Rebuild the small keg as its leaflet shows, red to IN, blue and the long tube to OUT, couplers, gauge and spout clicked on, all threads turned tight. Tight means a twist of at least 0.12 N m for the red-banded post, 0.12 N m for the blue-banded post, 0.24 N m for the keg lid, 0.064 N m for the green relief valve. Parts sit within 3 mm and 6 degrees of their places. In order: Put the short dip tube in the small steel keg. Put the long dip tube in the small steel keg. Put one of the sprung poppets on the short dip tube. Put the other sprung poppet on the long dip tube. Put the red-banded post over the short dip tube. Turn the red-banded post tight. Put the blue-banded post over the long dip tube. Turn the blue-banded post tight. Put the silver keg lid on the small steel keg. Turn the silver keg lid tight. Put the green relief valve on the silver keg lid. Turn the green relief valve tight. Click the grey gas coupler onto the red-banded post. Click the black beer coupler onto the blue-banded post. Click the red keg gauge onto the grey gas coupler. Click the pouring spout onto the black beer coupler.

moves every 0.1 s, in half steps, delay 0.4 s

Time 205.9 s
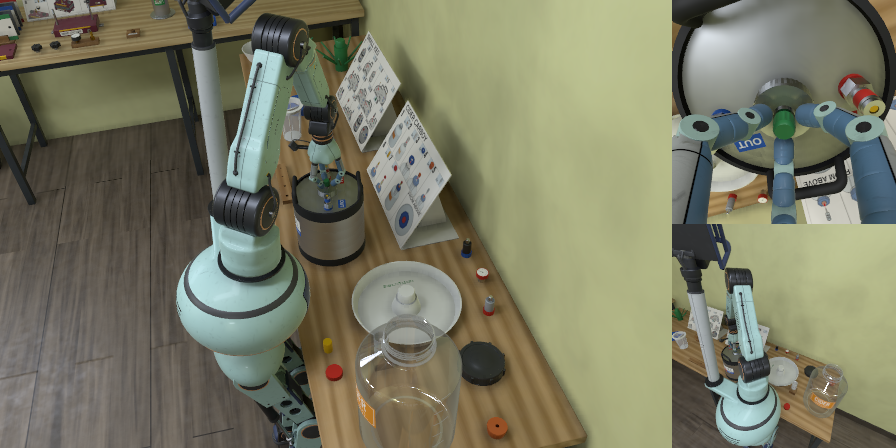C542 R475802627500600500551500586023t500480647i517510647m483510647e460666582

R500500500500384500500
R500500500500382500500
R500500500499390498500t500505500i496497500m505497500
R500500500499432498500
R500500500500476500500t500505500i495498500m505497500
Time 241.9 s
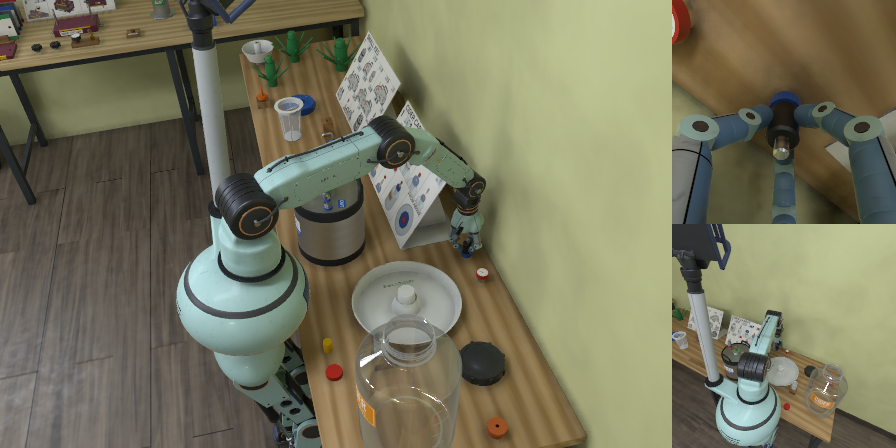C542 R578857609506600501450502586020t500481646i516509646m484509646e518734578

R500460500
R499438498
R500416500
R500402500
R498392501
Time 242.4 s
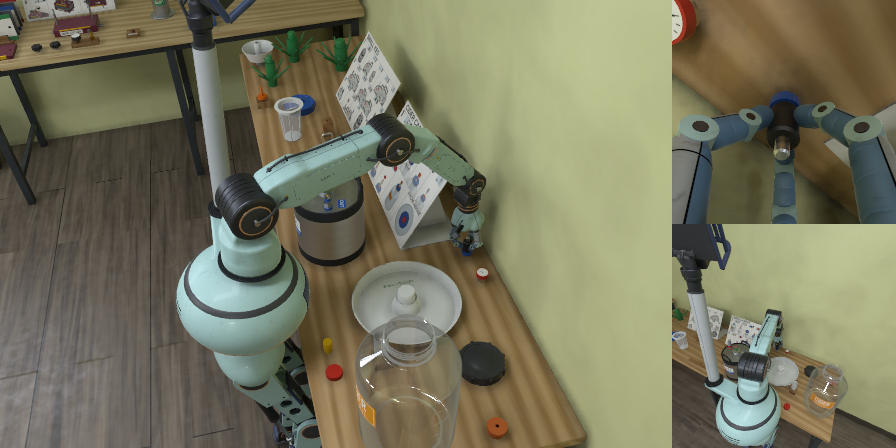C542 R578850609506600501450502586020t500482646i516509646m484509646e518730578

R499382498
R499380498
R497378499
R486380501m514490492
R468388502
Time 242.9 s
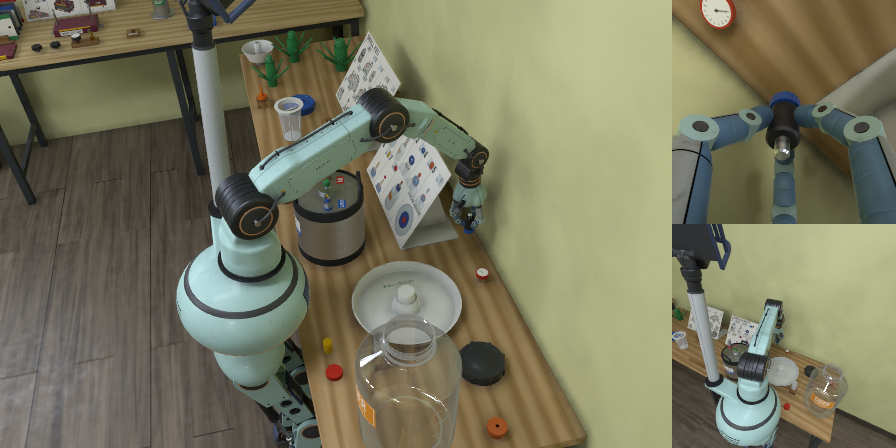C542 R578825609507600502450502586020t500482646i516509646m484509646e513709575

R436412501
R404436501499502503500
R387458501499518503500
R380472502501536502500
R377478503501544502500
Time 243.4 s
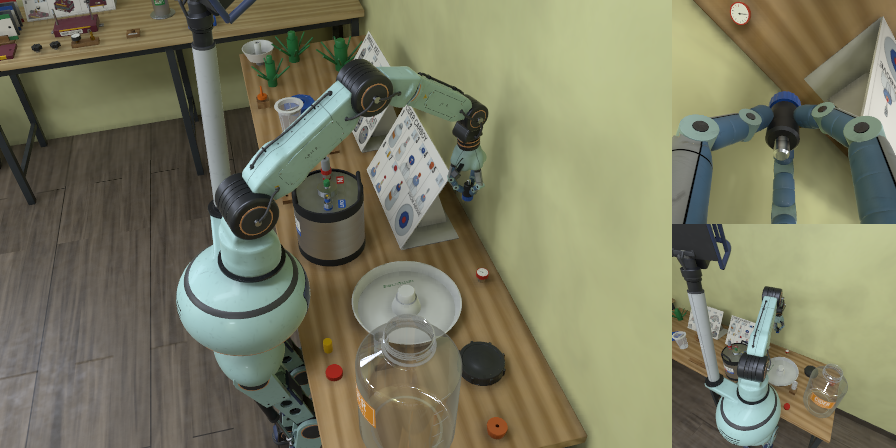C542 R571795609507600502450502586020t500481646i515509646m484509646e501687571

R377478503499546503500
R377478503499546503500
R379480502499544503500
R379480502499544503500
R379478502501544502500
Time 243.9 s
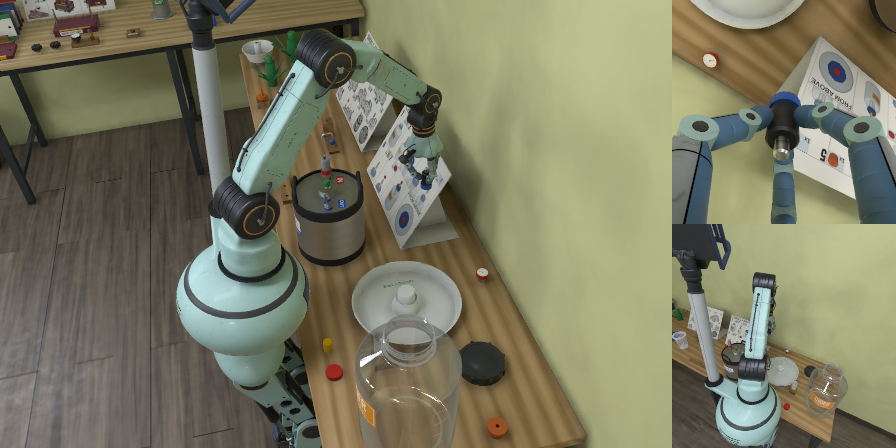C542 R539786609507600500478502598020t500481646i515509646m484509646e481668567

R379478502501546504500
R379478502501546504500
R377482503500546504500
R381490503499544503500
R403512504499540503500i486491492m515491492
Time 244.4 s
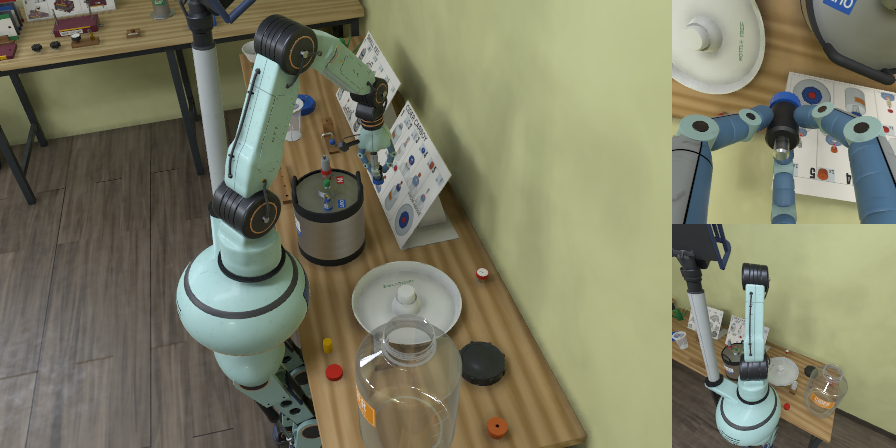C542 R506780609506600497519502598020t500481646i515509646m484509646e462657561

R432536503501532504500
R463544504501524504500
R486538501501516502500
R496524501501508502500
R498514501
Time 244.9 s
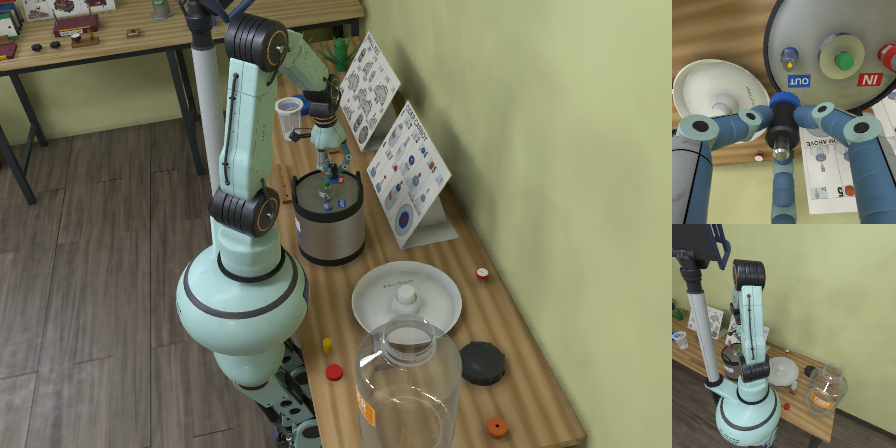C542 R478780610504600495554502584020t500481646i515509646m484509646e452654558

hold
hold
hold
R500514500
R498528501
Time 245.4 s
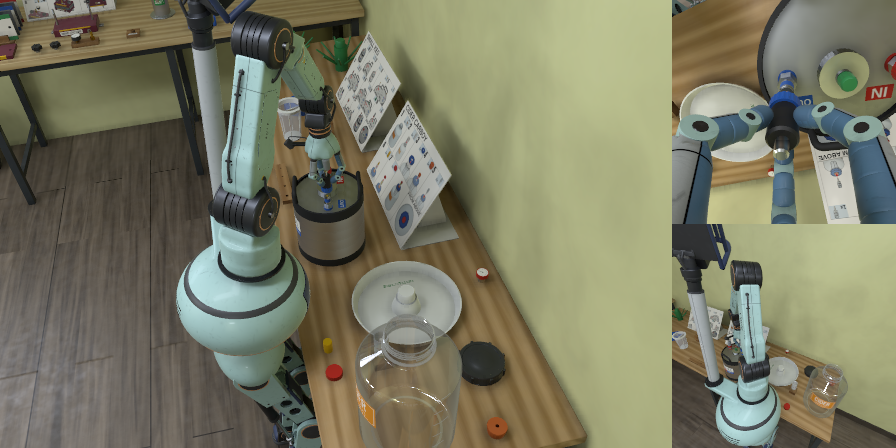C542 R476786610503600495560502580020t500481646i515509646m484509646e454656562

R498526501499500498500
R500518500
R500512500
R500510500
R500510500
R500510500
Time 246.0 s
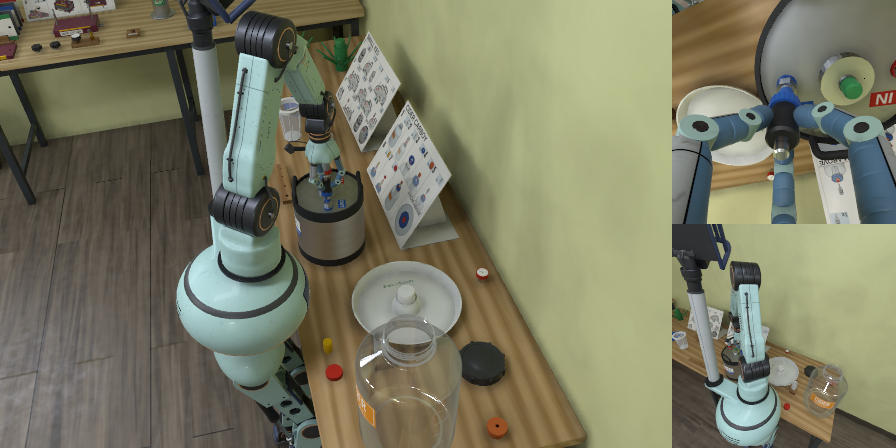C542 R476791610503600495560502580020t500481646i515509646m484509646e456657566

hold
hold
hold
R500508500t500517491i479487486m521487486
R500516500t500519490i477485484m524485484
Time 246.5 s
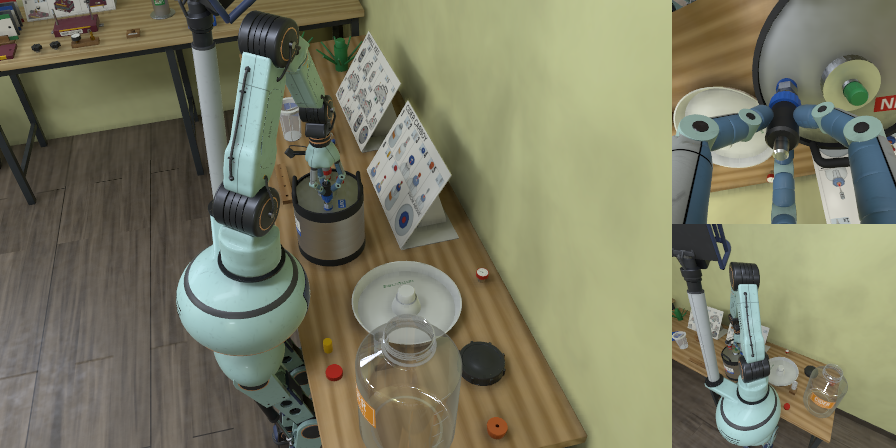C542 R476794610504600495560502580020t500481646i515509646m484509646e457658568

R502520499
R502518499t500519489
R500518500t500520489
R500516500i476486484
R500520500
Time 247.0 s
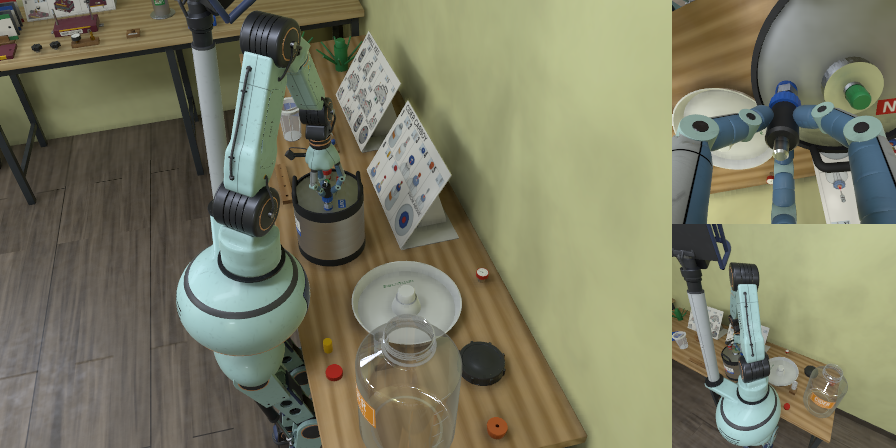C542 R476797610504600495560502580019t500482646i515508646m485509646e458660571

R500522500t500519490i475487484m524486484
R502522499
R502522499
hold
hold
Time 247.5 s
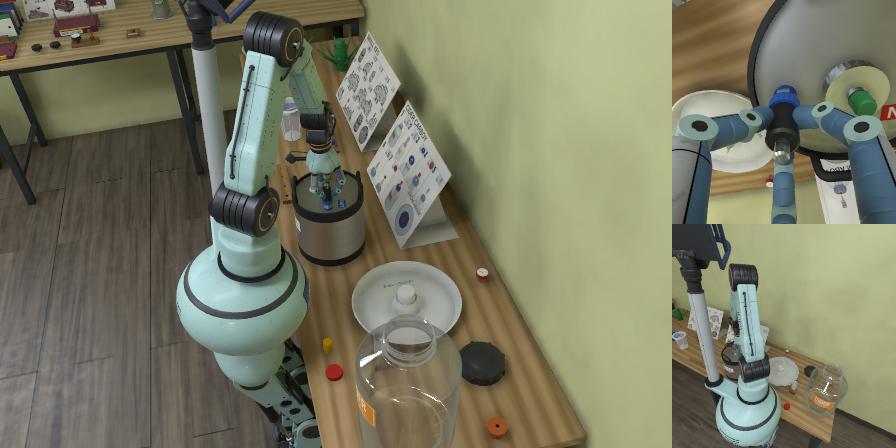C542 R476799610504600495560501580019t500482645i515508645m485509645e459660572

R502512499
R502502499
R502498499
R502494499
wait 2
R500498500
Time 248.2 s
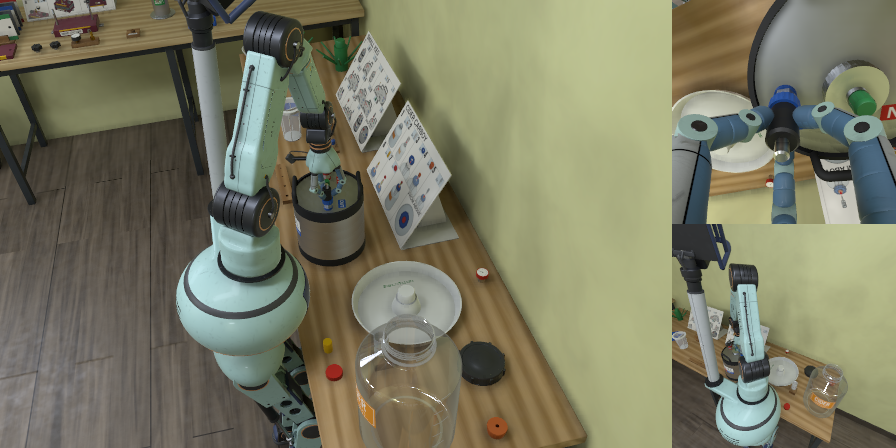C542 R476798610503600495560502580019t500482645i515508645m485509645e458660572

R500502500t500515493i481490488m518489489
Rt500505498i493496497m507496497
Rt500499500i501500500m499500500
Rt500497500i503502500m497502500
Rt500495500i504502500m496502500
Rt500493500i506504500m494504500
Rt500495501m495503501
Ri504503501m496502501
R500498500
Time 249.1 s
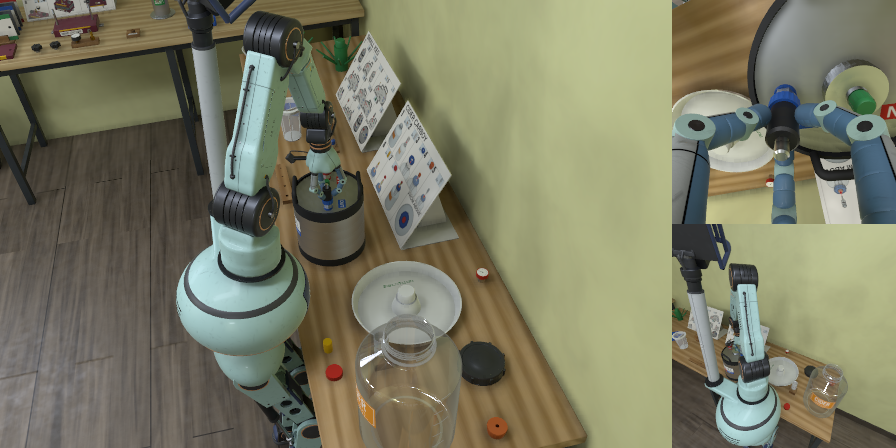C542 R476798610504600495560502580027t500477645i519510646m482511646e458660572

R500492500
R500480500
R499456498
R499438498
R500448500
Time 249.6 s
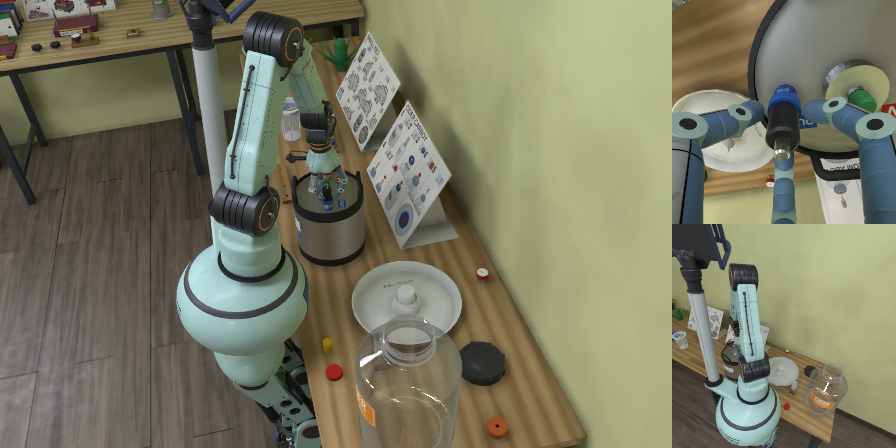C542 R476798610504600495560502580037t500473646i523513647m477513646e458660571

R500470500
R500488500
hold
R500500500
hold
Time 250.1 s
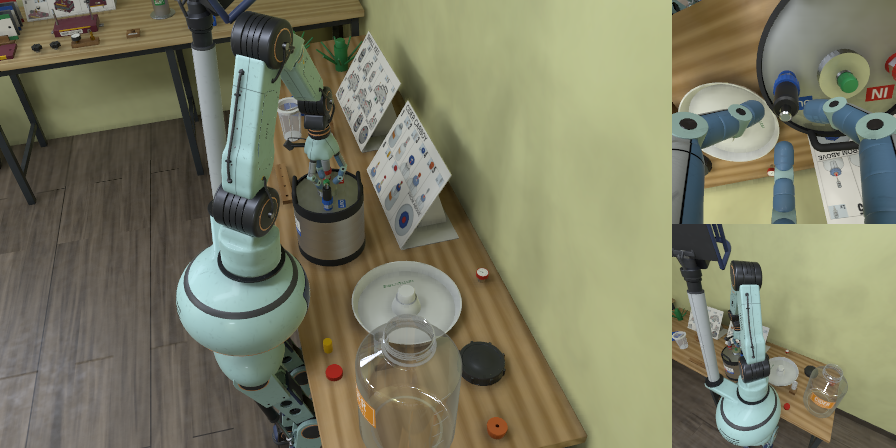C542 R476786610504600495560501580037t500473646i524513647m477513647e453655562

R504498499t500495500i504503500m495503500
R519484495500502500500
R541474488500504500500
R566484481501510502500
R586502477501514502500
R599526474502516499500
R605548472501520497500
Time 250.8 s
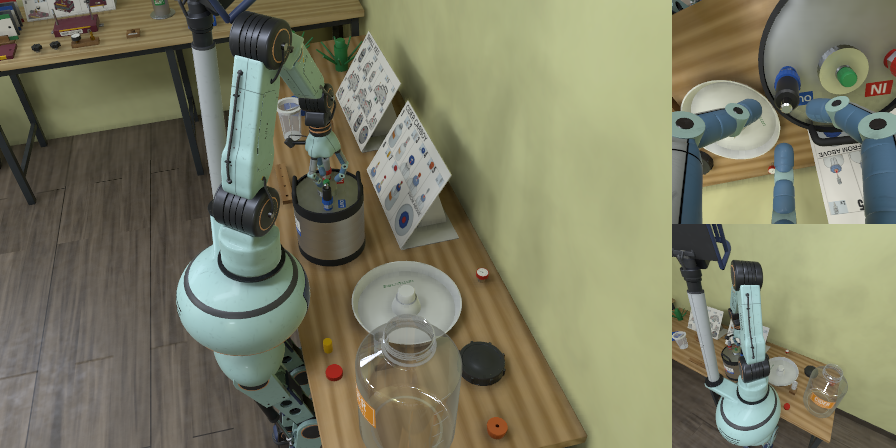C542 R479783609504600495561502579045t500469646i527515647m473516647e453655559

R602560471501522497500
R601564472502520499500
R602568471502520499500
R599570472501520497500
R599572472501522497500
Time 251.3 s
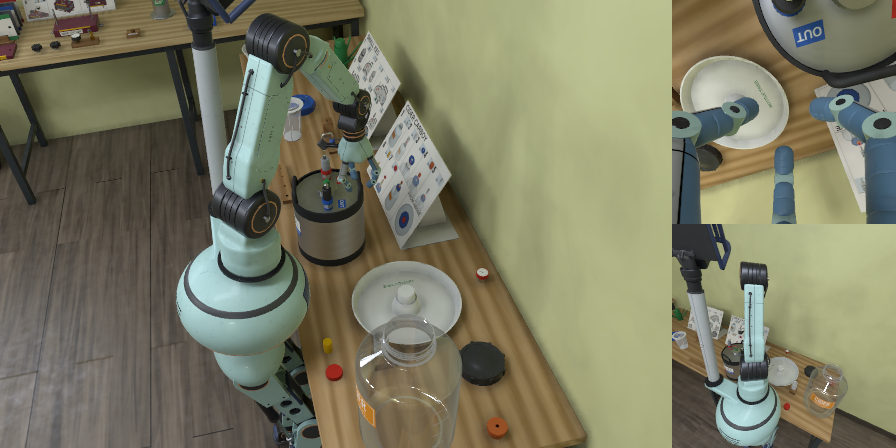C542 R506790602501600497574501568048t500468646i527516647m472516647e468660563

R599570472503522497500
R599572472503522497500
R599572472501520497500
R599572472501520497500
R599572474503520497500
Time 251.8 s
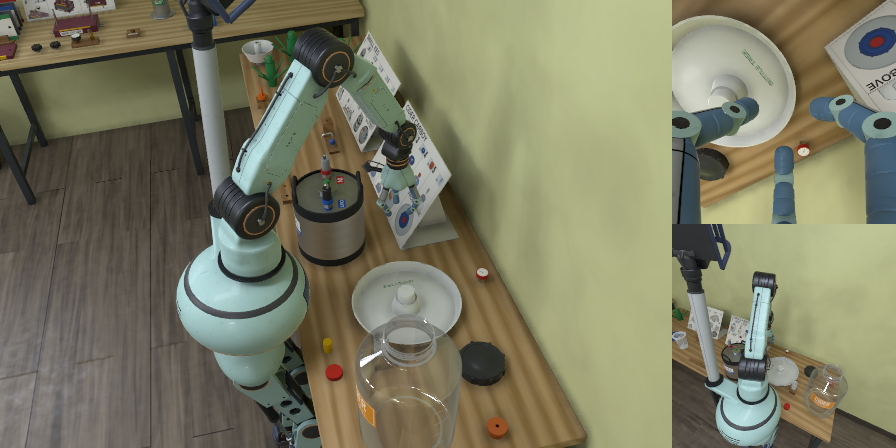C542 R531807595500600498584501554048t500468646i527516647m472516647e491675567

R599572474503522497500
R597572473501520497500
R595576474501512497500
R589580476
R571574483
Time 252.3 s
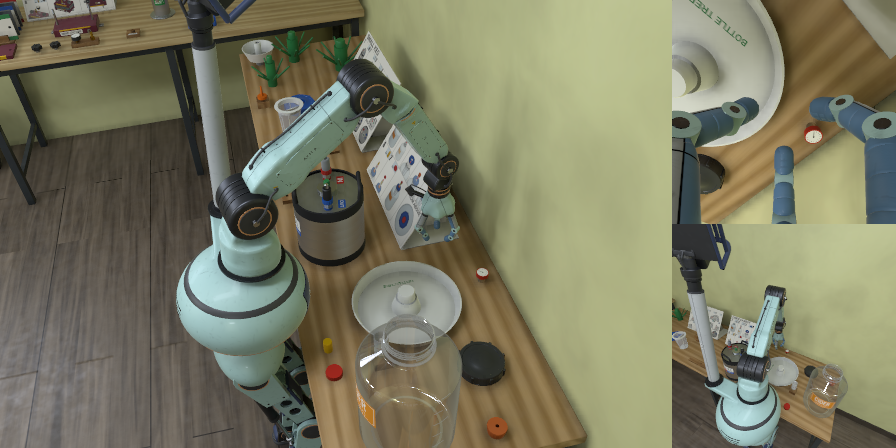C542 R558827587501600500593499536048t500468646i527516647m472516647e510696566

R553562492
R539542500
R527526504
R519512505
R511504502
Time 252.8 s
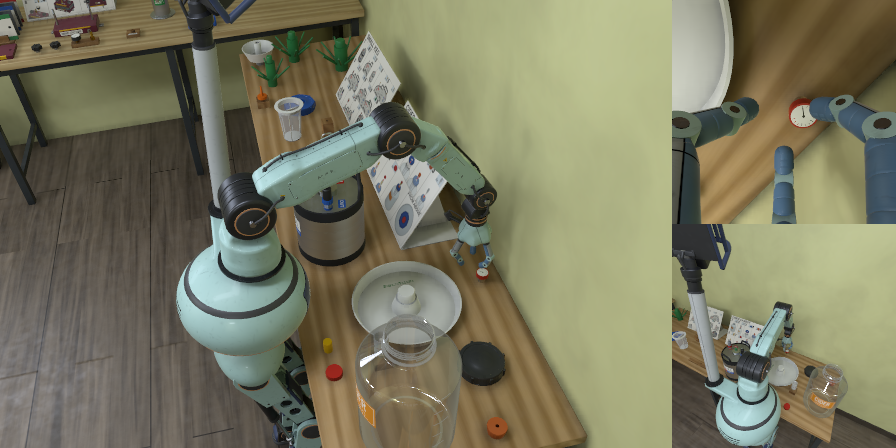C542 R580846581501600500596499529048t500468646i527516647m472516647e522722563

hold
hold
R501500502
hold
R500502500
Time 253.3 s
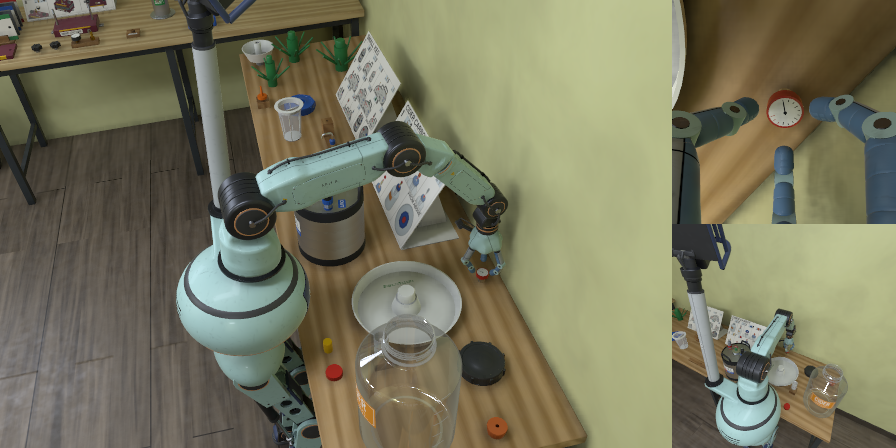C542 R586851581501600500596499529048t500468646i527516647m472516647e524729563

R500514500
R498526501
R498530501
R501522502
R500516500
R500510500
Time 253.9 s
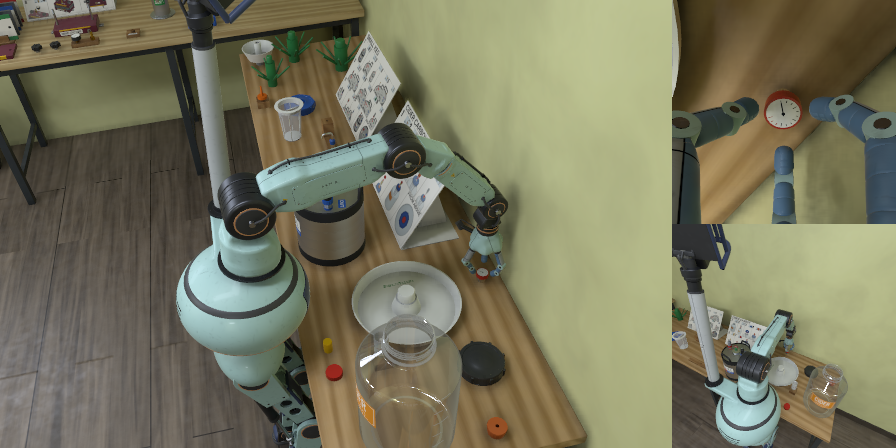C542 R586855582502600500596498529048t500468646i527516647m472516647e524731563

hold
R500500500
Rt500504500i496497500m504497500
hold
Rt500504500i496497500m504498500
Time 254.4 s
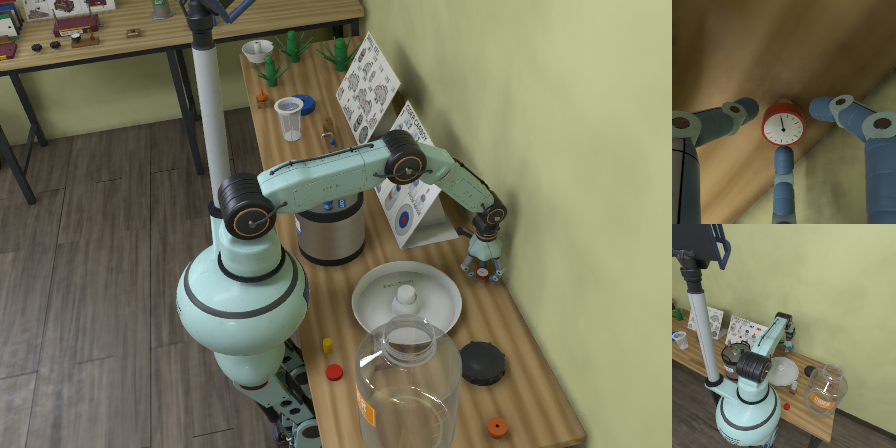C542 R586858582502600500596498529048t500468646i527516647m472516647e524735563

Rt500504500i495497500m504498500
Rt500504500i495498500m504498500
Rt500504500i495498500m504498500
Rt500502500i495497500m504498500
Rt500502499i496498498m503498498
Rt500507497i490494495m509495496
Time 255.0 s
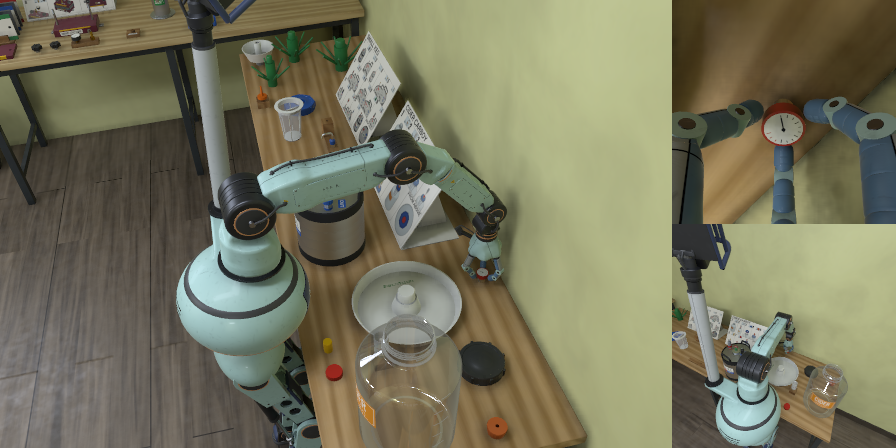C542 R586858582502600501596498529036t500474646i522513647m477513647e524734563

Rt500512495i485491492m515491493
Rt500513494i484490491m516491492
Rt500513495i484491492
hold
hold
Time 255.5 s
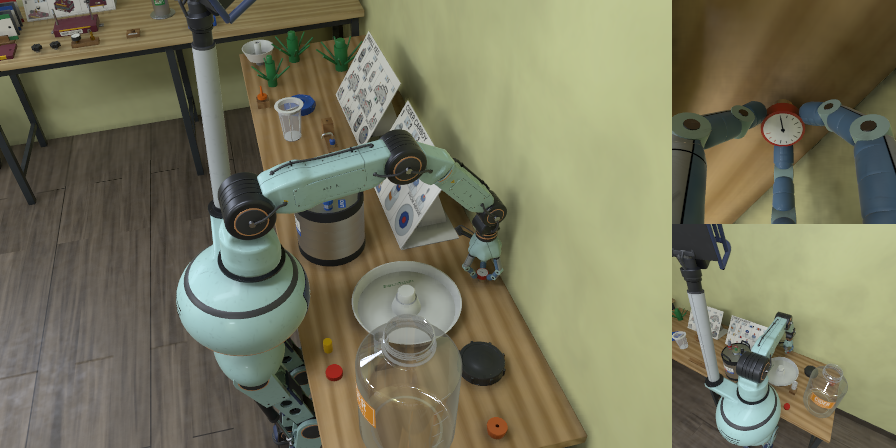C542 R586858582502600501596498529031t500476646i519511646m479512646e524734563

R500492500
R496484500
R476476499
R455468500
R445446508
R440426517
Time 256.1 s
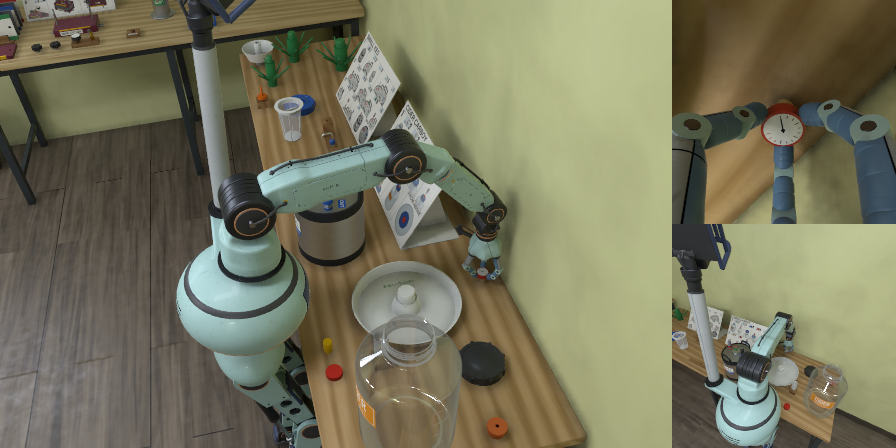C542 R586856582502600501596498529030t500476646i519511646m480511646e524733563

R432416524500502500500
R424412530501504502500
R416416537499506503500
R409420542499506503500
R408426544499504503500i485490492
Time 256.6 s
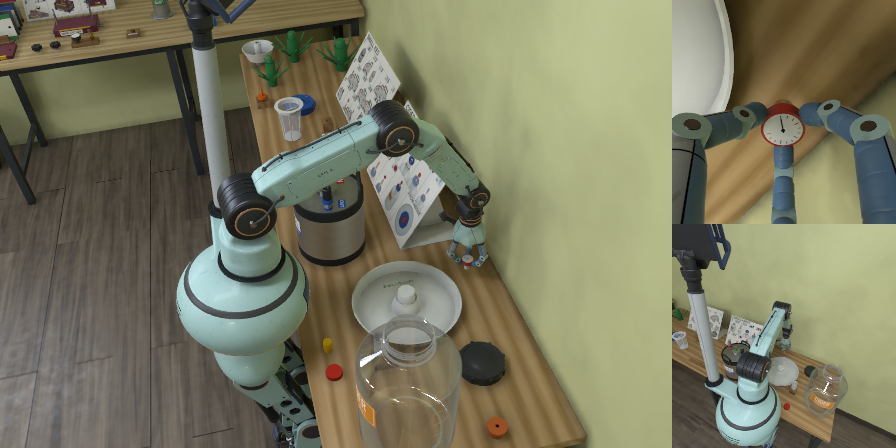C542 R571840585503600501596497529030t500476646i519511646m480511646e517709565

R406426545500504504500
R407424547500506504500
R409426548501506502500
R410426550501506502500
R411426552
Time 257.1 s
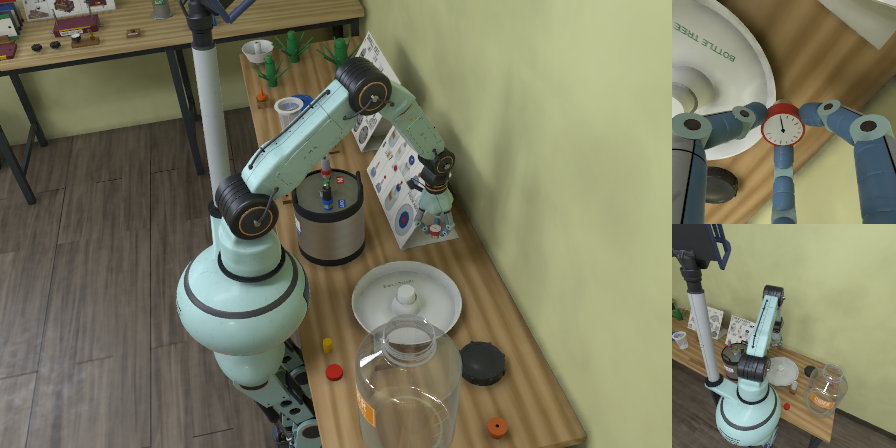C542 R546819596502600500597498525030t500476646i519511646m480511646e500685570

R411428554500504504500
R410428556500506504500
R410434561501506502500
R407440564501504502500
R404444567499504503500
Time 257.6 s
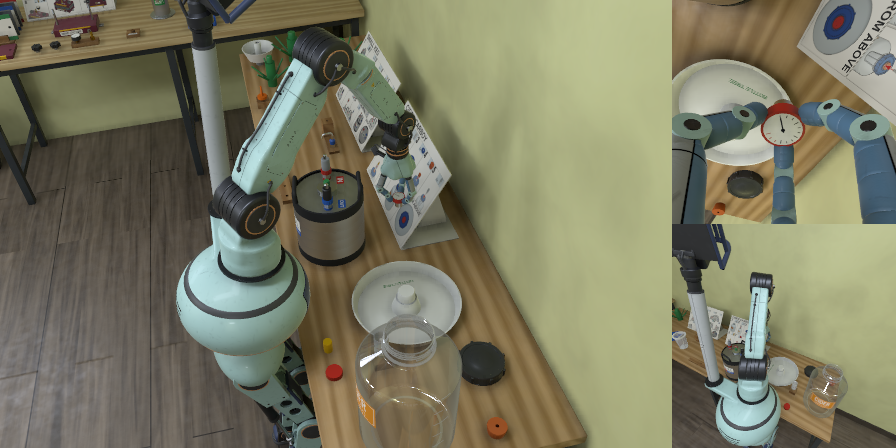C542 R519796611501600500598499519030t500476646i519511646m480511646e479669571

R405450569499506503500
R406454573501506504500
R407456575501506504500
R418470566
R435484553501504502500
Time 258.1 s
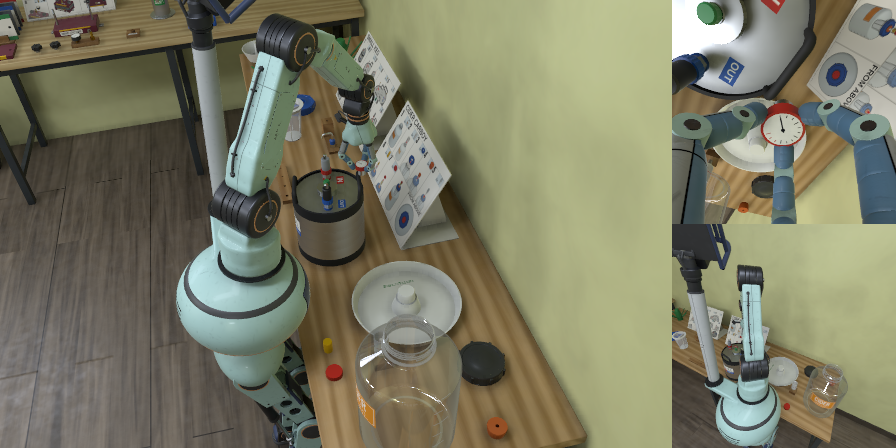C542 R494781629501600500599499514030t500476646i519511646m480511646e463661571

R453494540
R470502527
R483506517
R494508507
R499506503501500502500
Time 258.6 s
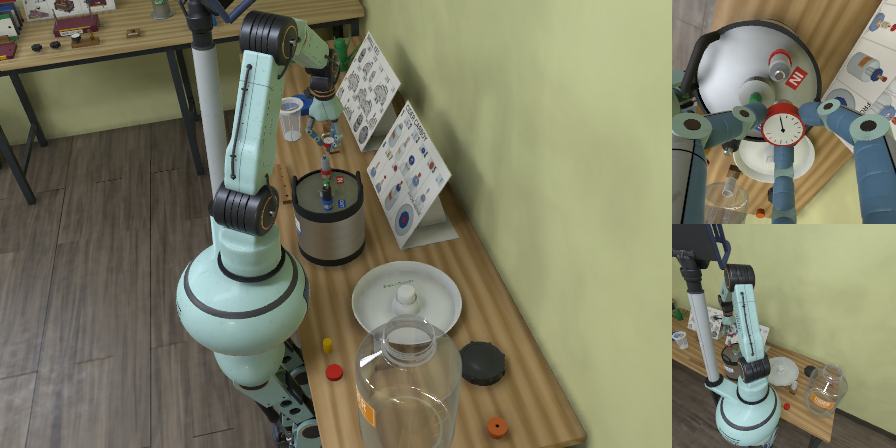C542 R477776642501600500599499511030t500476646i519511646m480511646e455661575

R500502500
hold
hold
R501514502500502500500
R501526502500504500500m514491493
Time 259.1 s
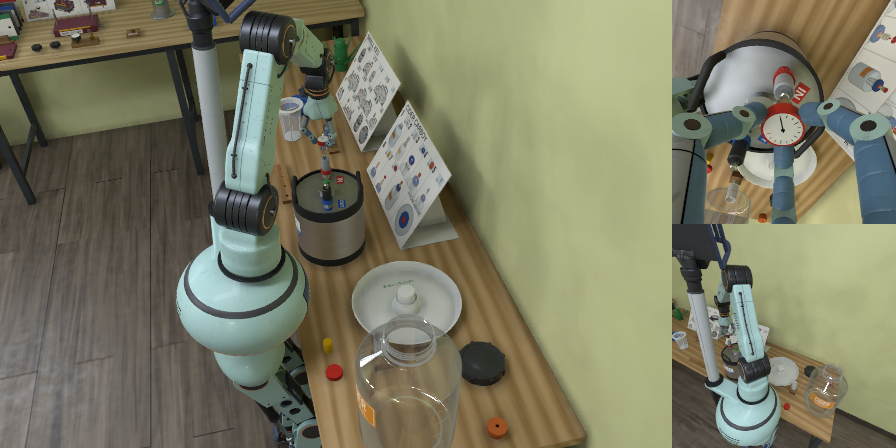C542 R475777645500600500599500511030t500476646i519511646m480511646e455662577

R503526501
R501518502
R500514500
R499510498
R500508500
R500508500
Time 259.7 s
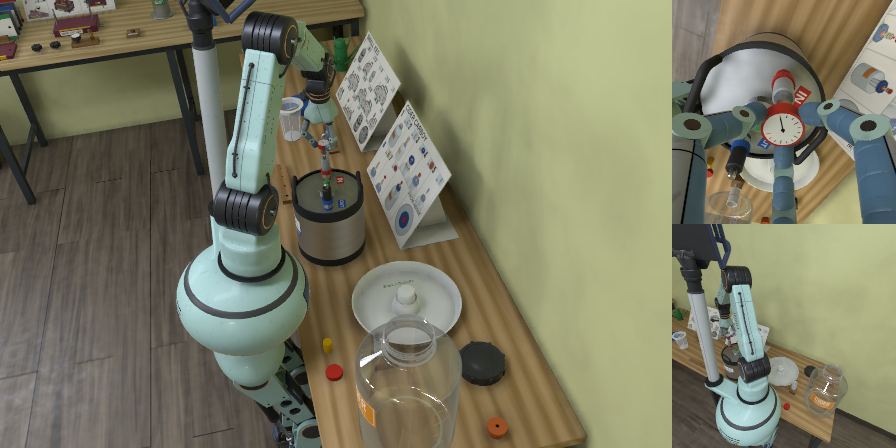C542 R475782645500600500600500509030t500476646i519511646m480511646e456664580

R500506500
hold
hold
hold
R500506500t500519491i478486487m521487488
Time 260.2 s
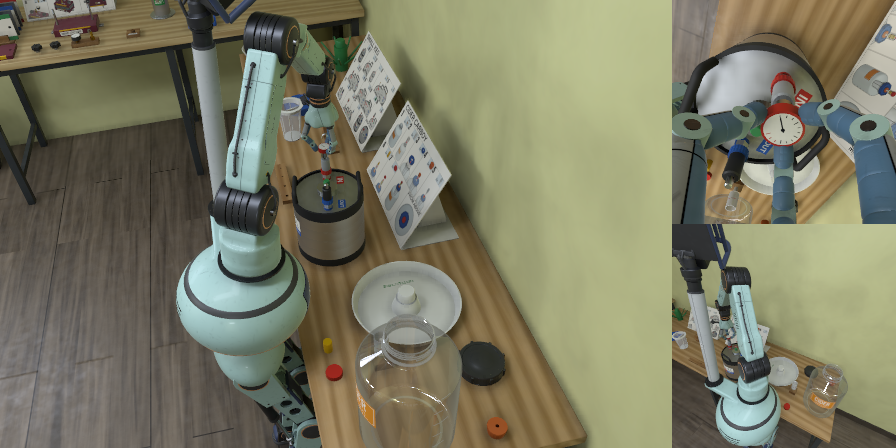C542 R475784645500600500600500509030t500476646i519511646m480511646e456664581

R500514500t500521490i476485485m523485486
R500516500m524485486
R500516500i476485485
R500518500t500521490
R500522500
R500522500t500520491i475486485m525486486
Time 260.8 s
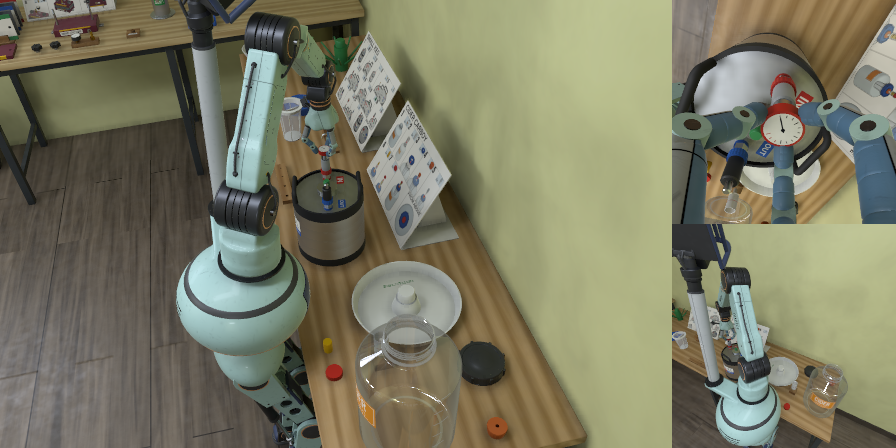C542 R475786645500600500600500509029t500477646i519511646m480511645e457665582

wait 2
R500510500
R500502500
R500498500
R500494500
R500494500
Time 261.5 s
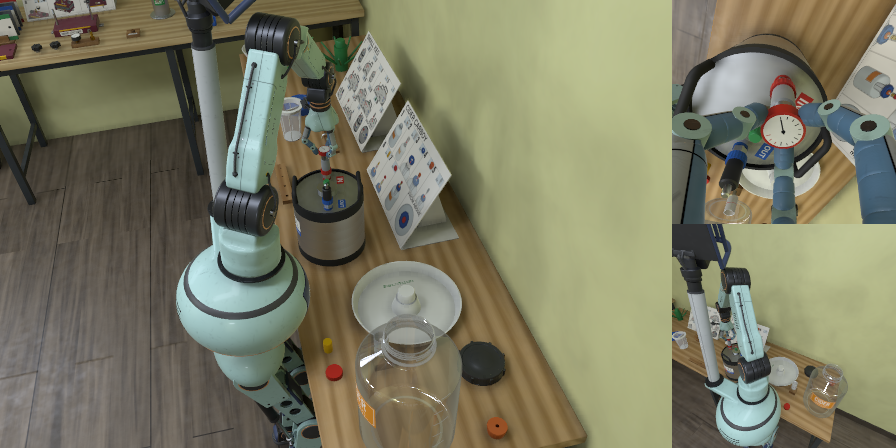C542 R475787645500600501600500509029t500477646i519511646m480511645e457665582

R500494500
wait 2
R500498500
R500500500t500515493i480488489m519489489
R500500500t500505498i493496497m507496497
Rt500499500i501501500m499500500
Rt500497500i503502500m497502500
Rt500495500i504502500m496502500
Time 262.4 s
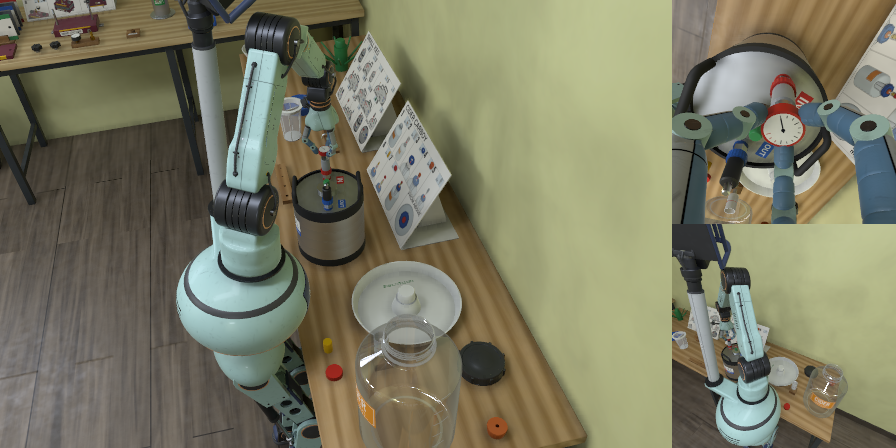C542 R475786645500600500600500509031t500475646i520511646m479512646e457665582

Rt500493500i507504500m494504500
Rt500495500
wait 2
R500496500
R500488500
R500474500
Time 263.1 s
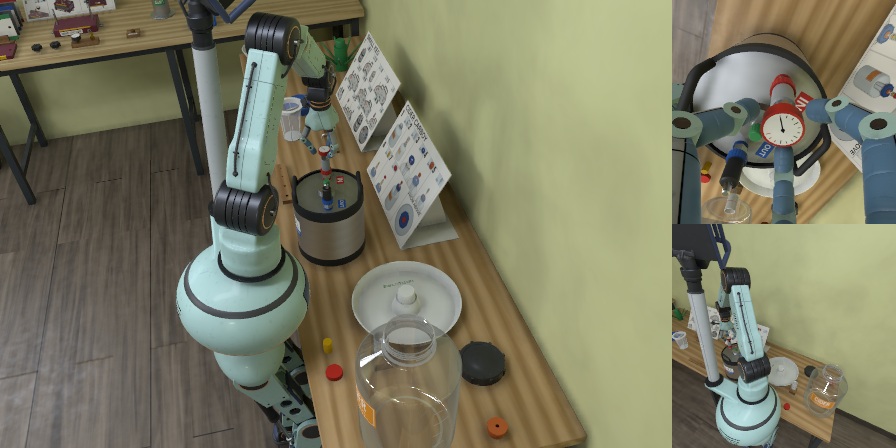C542 R475786645500600500600500509047t500468646i527516646m473516646e457665582

R499466498
R499472498
R500482500
hold
R500498500
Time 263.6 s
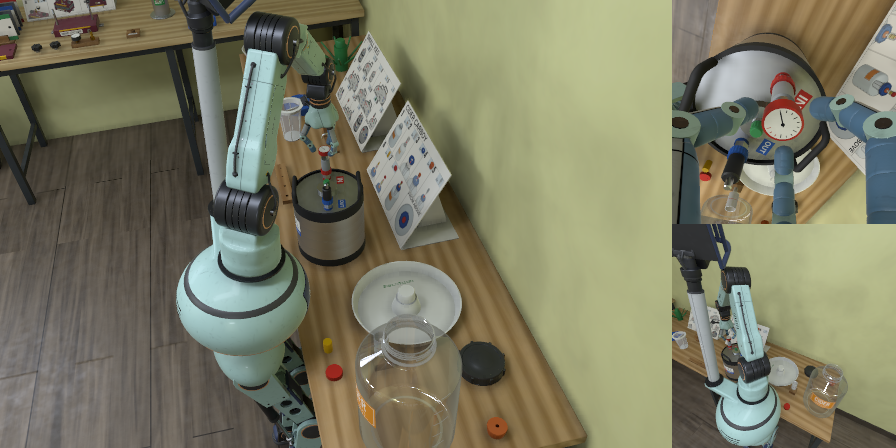C542 R475782645500600500600500509048t500468646i528516646m472516646e456663579

hold
hold
R521490515500504500500t500504500i496498500m503498500
R545484532500510500500
R562496544500518500500i496498500m503498500
R574516553500528500500t500504500i496498500m503498500
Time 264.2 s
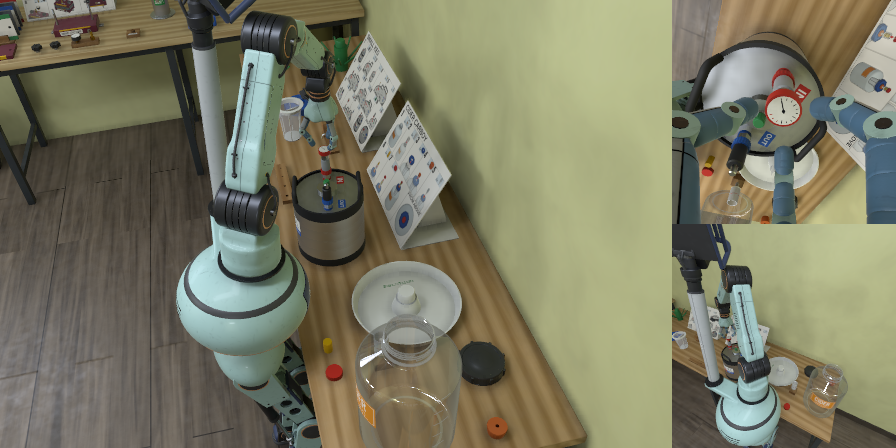C542 R475779645500600500600500509048t500468646i528516646m472516646e455662578

R574550553500536500500t500500501i499499500m501500500
R572580552500542500500t500505498i493496497m507496497
R563594546501544497500t500501500i499499500m502499500
R557600542501544497500t500507498i491495497m508495497
R542592531502540499500t500513495i484491492m515491493
